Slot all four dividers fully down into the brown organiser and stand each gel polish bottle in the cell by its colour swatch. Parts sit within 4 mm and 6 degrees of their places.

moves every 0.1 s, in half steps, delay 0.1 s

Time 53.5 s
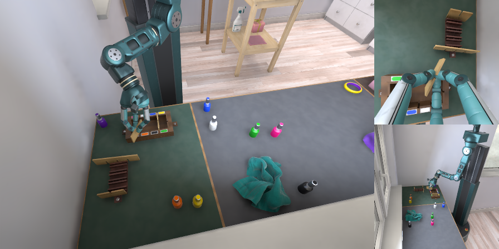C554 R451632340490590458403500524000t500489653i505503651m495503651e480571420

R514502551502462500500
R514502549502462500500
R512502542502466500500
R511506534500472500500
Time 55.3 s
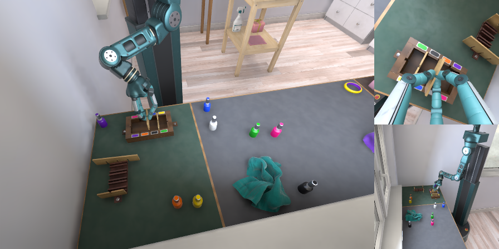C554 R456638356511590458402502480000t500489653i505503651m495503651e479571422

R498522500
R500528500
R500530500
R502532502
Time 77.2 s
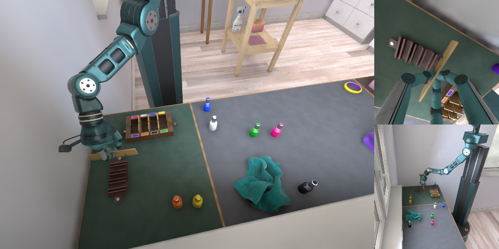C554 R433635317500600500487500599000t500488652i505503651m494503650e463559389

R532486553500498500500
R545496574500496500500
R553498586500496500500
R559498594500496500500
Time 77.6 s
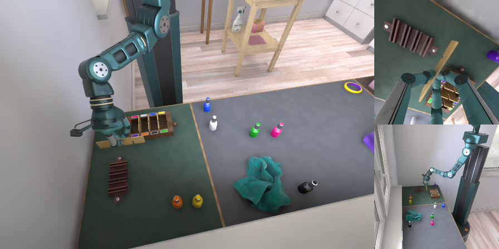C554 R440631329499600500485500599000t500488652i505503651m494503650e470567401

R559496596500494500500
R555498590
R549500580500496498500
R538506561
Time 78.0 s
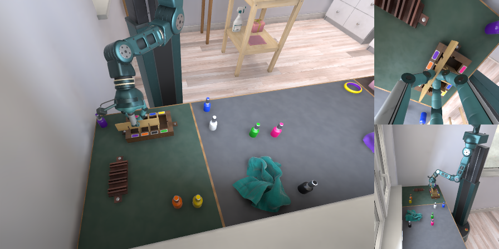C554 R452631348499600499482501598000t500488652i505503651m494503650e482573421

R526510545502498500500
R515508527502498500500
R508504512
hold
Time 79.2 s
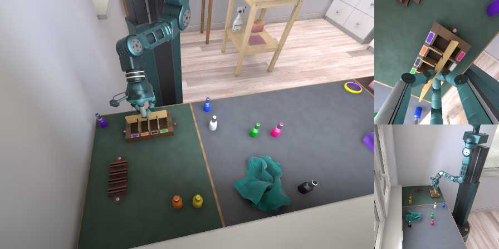C554 R457632357500600500481500598000t500488652i505503651m494503650e488574431

R498504502496506498500
R498510500
R500518500
R500524500
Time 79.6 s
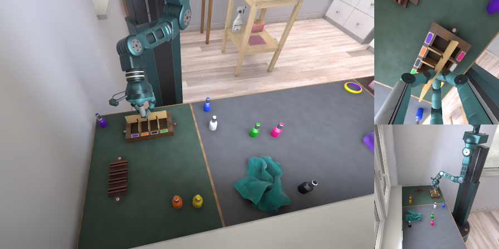C554 R457633357501600498484502599000t500488652i505503651m494503650e488574432

R500524500
R500524500
R502526502
R502522500
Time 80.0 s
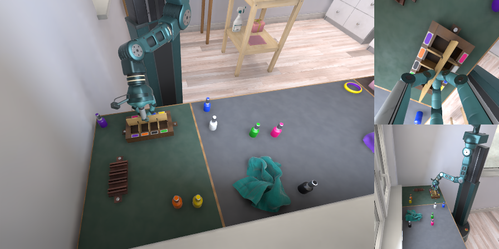C554 R456637357501600497484503599000t500488652i505503651m494503650e488574431

R502518500
hold
hold
hold
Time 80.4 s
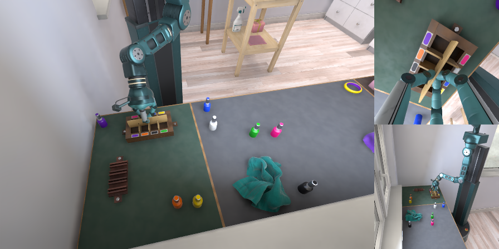C554 R457640357501600498484502599000t500489652i505503651m494503650e488574431

hold
Rt500514493i484491489m515491490
R500500500t500499500i499500500m501500500
Ri501500500m499500500
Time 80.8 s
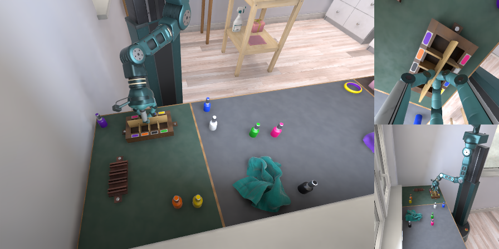C554 R457640357501600498483503599000t500488652i505503651m494503650e488574431

R500500500t500499500i501501500m499501500
Rt500499499i501501499m499501499
R500498500t500498499i502501499m498501499
R500494500t500494499i509505500m493504500
R500486500t500494500i511506501m491505502
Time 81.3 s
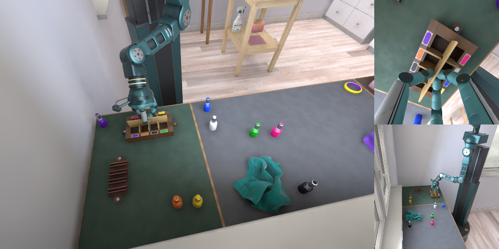C554 R457640357501600498483502599007t500484652i508505651m491505650e488574431

R500478498t500497500i508505501m493504502
R496472492500498500500i503502501
R493478484502496500500
R489490476504496502500
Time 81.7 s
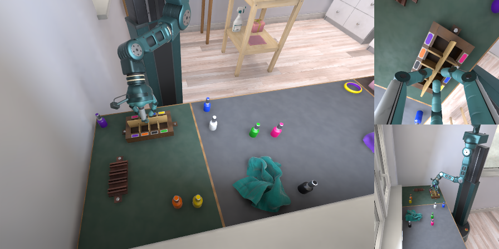C554 R456635356501600498483502598022t500480652i517510652m484509652e488574431

R493502482
R494510490502498500500
R498520498
R500526500
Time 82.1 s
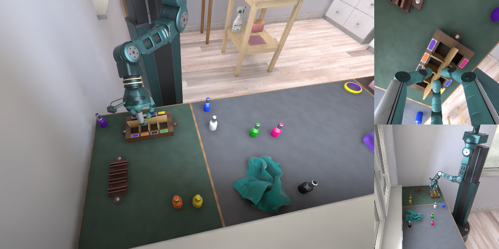C554 R455636353500600500481500598022t500480652i517510652m484509652e486574427

R502530502
R500534500m496502503
R500536500m495503504
R502536500i501501502m493504505
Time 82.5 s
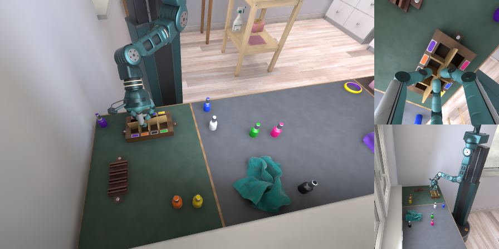C554 R455639353500600500481500598018t500480652i515508651m486508650e485574426

Ri503502502m495503504
Ri504502503m495503504
hold
Ri505503503
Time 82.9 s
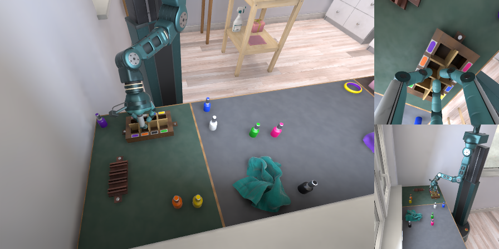C554 R454641353500600500481500598019t500480652i514508651m485509651e485574426

Rm494504504
Ri506504503
Rm493504504
R502508502i507504503
R502498502m492504504
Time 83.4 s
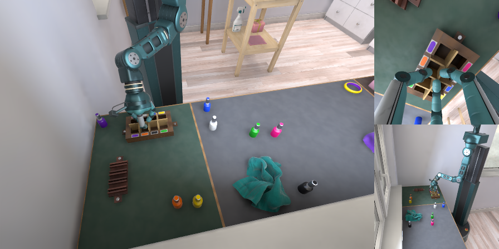C554 R454641353500600500481500598019t500480652i514508652m485509652e485574426

R504476502i507504503
R504452502m494504503
R508440500500498502500i498499499m501499499
R518446501500494500500t500497500i499499498m502499497
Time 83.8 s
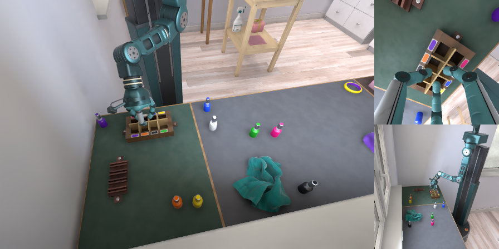C554 R455634353500600500481500598030t500480652i521512655m478513656e486574427

R538468499500488500500t500495500i500500498m501500497
R556488496500484500500
R580500495500476500500
R596502493500472500500
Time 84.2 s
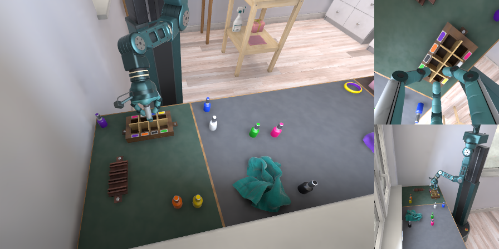C554 R464629352499600500472500596032t500476652i521512653m479512653e487574429

R610504494500468498500
R614504494500466498500
R614504494500464498500
R616504494500464500500
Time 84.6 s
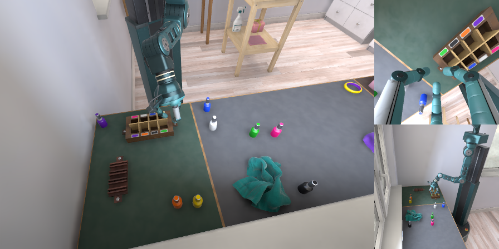C554 R486629351499600500450500587033t500475652i521512653m479512653e488574432

R616504492500464498500
R616504492500466498500
R616504492500466498500
R616504492500466498500
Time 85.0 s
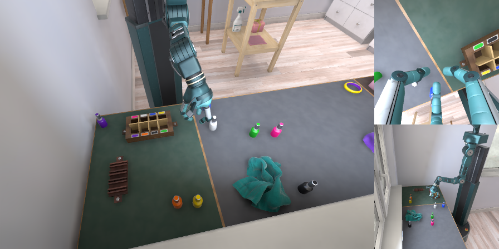C554 R510630350499600500430499572033t500475652i521512653m479512653e488574429

R616504492500464498500
R616502492500464498500
R616502492500466498500
R616504492500466498500
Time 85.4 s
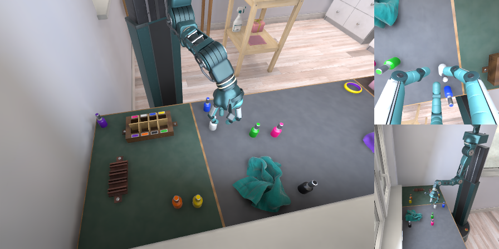C554 R533631349499600500415499552033t500475652i521512653m479512653e492573420

R614504494500466498500
R608502494500468498500
R592502495500472498500
R574502495500478498500
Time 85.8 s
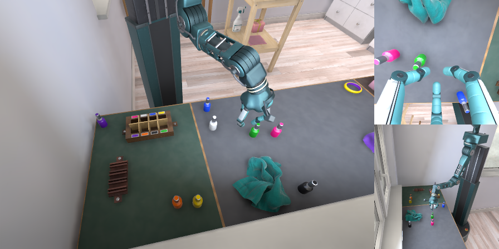C554 R556632347499600500405499531033t500475652i521512653m479512653e502570409

R550500496500484498500
R530500497500490498500
R514500501
hold
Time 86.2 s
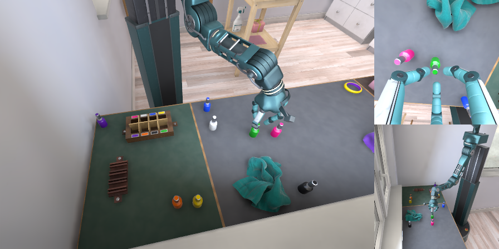C554 R566632347499600500402499521033t500475652i521512653m479512653e509567403

hold
hold
hold
R500504500
R502508502500498500500t500502500i497498500m503499500
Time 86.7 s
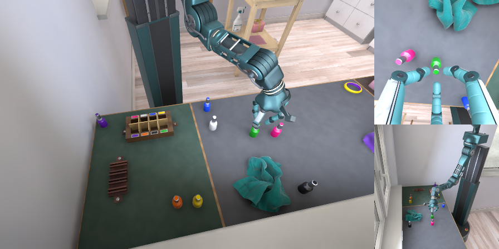C554 R566632347500600500402500521033t500475652i521512653m479512653e509567403

R502516502t500504500i495497500m504497500
R502524500
R500530500t500504500i495497500m505497500
R500528500t500504500i495497500m505497500
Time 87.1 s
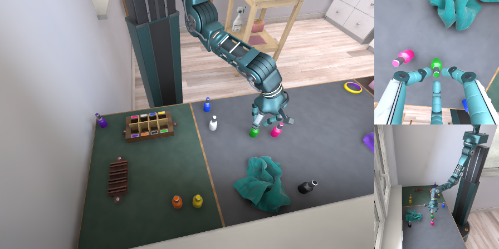C554 R566636347500600500402500520024t500479652i517510653m482510653e510566402

R500518500t500504500i495497500m505497500
R500510500t500504501i495497500m505497500
Rt500504501i495497500m505497500
Rt500501500i498499499m502499499
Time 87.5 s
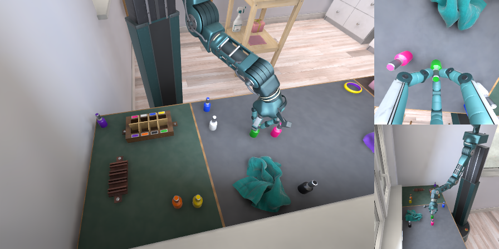C554 R566639347500600500402500520015t500483653i512507653m487508653e510566402

Rt500510494i486492491m514492491
Rt500520487i474485480m526485480
Rt500527483i468481473m532481473
Rt500525484i469482474m531482474
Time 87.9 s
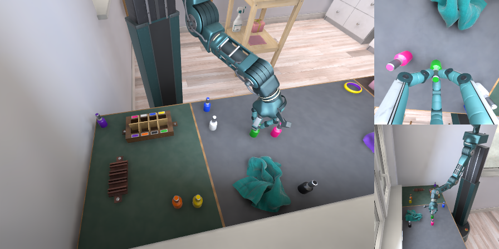C554 R566639347500600500402500520011t500484652i510506652m489506652e510566402

R500498500
R500492500m530482475
R500484500
R500462500
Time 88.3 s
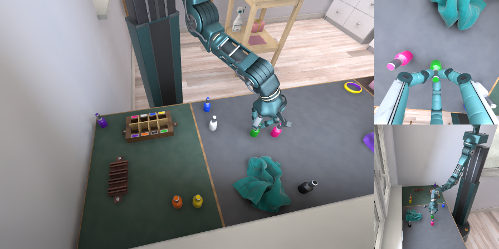C554 R566638347500600500402500520010t500485651i510506652m489506652e510566402

R500440500
R500420500
R498416502
R488432502
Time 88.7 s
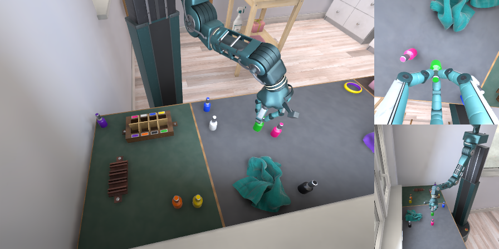C554 R566626347500600499402500520010t500485651i510506652m489506652e509567403

R476454501
R452478502
R432492504500502500500
R408500507500504500500
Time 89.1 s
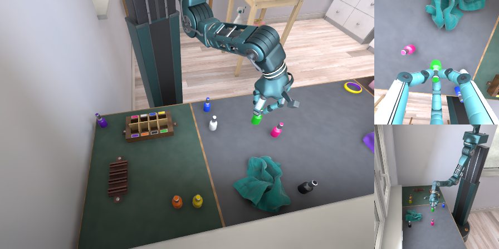C554 R560617348500600500402500520010t500485651i510506652m489506652e506568405

R394500508500504500500
R386500510500504500500
R384502510500504502500
R384502508502504502500
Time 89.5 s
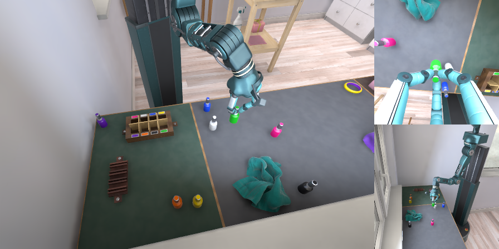C554 R538617349501600499403501523010t500485651i510506652m489506652e496572412

R384502508502504502500
R382500508500504502500
R382500508500504502500
R382500508500504500500
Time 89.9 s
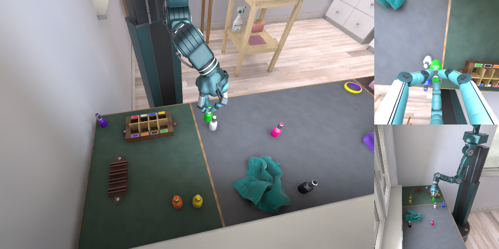C554 R514617351500600499403500526010t500485651i510506652m489506652e490573420

R384502508500504502500t500525484i471482475m530482475
R384502508502504502500
R388500506502504502500
R398502506500504502500
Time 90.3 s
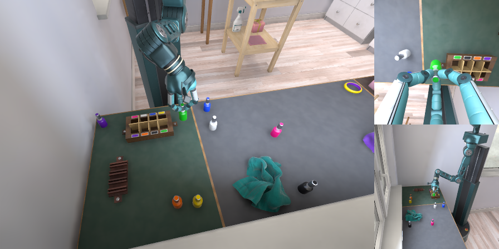C554 R490618353501600500404501529010t500485651i510506652m489506652e486574422

R414504505500504502500i471482475m530481475
R438516504i471482475m530481475
R460526503i471482475m530481475
R480532501i471482475m530481475
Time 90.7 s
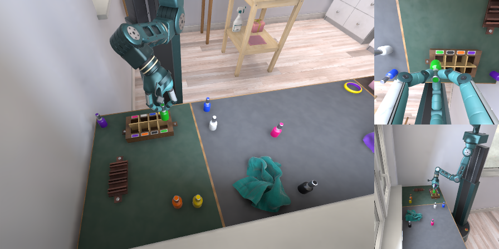C554 R474620354501600500405501531010t500485651i510506652m489506652e483573420

R492530498i471482475m530481475
R500520500i471482475m530481475
R500508500i471482475m529481475
Ri471482475m529481475
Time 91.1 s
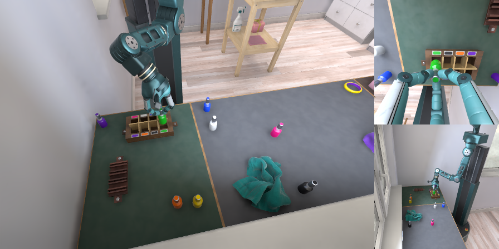C554 R472625354500600500405500531010t500485651i510506652m489506652e483573419

Ri471482475m529481475
Ri471482475m529481475
Ri471482475m529481475
Ri471482475m529481475
Ri471482475m529481475
R500500500i471482475m529481475
Ri471482475m529481475
R498504500502500500500i471482475m529481475
R498510498i471482476m529481476
R498518498i471482476m529481476
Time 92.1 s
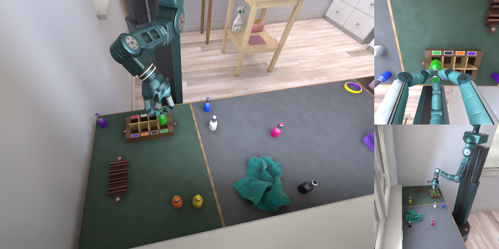C554 R472625354500600500405500531010t500485651i510506652m489506652e483573419

R500526500i471482476m529481476
R500532500i471482476m529481476
R500532502i471482476m529481476
R498532500i471482476m529481476
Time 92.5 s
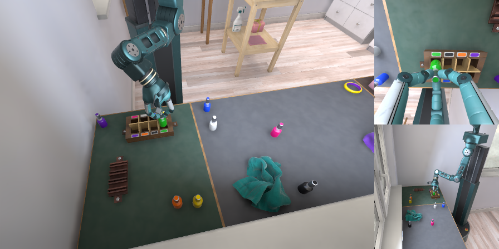C554 R472630354500600501405500531010t500485651i510506652m489506652e483573419

R500530500i471481476m529481476
R500526500t500520489i477485483m523485483
R500518500t500507497i492495496m508494496
R500510500t500499500i501500500m499500500
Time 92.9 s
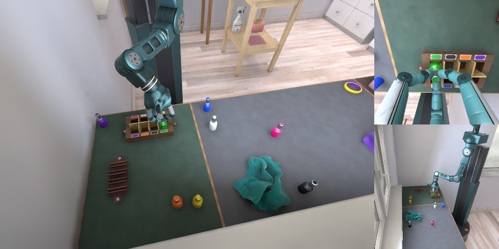C554 R472637354500600501405500531010t500485651i510506652m489506652e482573419

Rt500499500
Rt500499500i501501500m499501500
Rt500498499i501501499m498501499
Rt500497499i502501499m498501499
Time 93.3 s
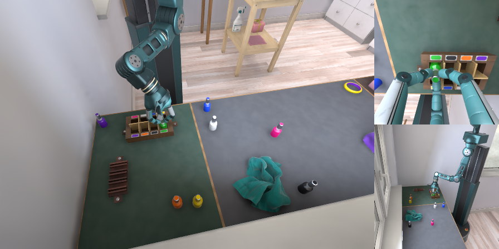C554 R472638354500600500405500531015t500482652i512507652m487507652e482573419

Ri502501499m498501499
Rt500499500i503502500m497501500
R500498500t500500501i504502501m497502501
R500492500
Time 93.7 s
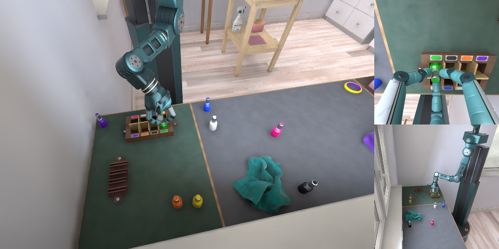C554 R472638354500600501405500531020t500480651i514508651m485509651e482573419

R500482500t500500501m498501501
R502466498i502501501
R508452496500502500500t500497500i504502500m497502500
R520452491t500496500i504502500m496502500
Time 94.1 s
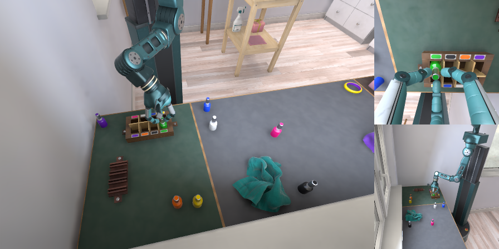C554 R472634354500600500405500531024t500480652i517510652m483510652e483573419

R535460485498504498500
R553468474496504496500
R569470464494506494500
R584468455494508492500
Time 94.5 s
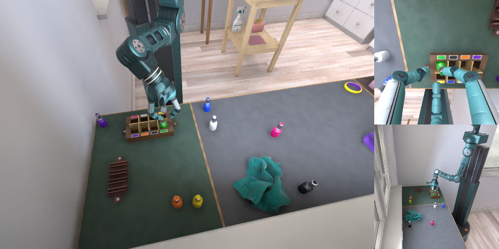C554 R479626351501600499406501533031t500476652i521512652m479512652e484573419

R592466453494510492500
R596464451492510492500
R598464452492510492500
R596464451492508492500
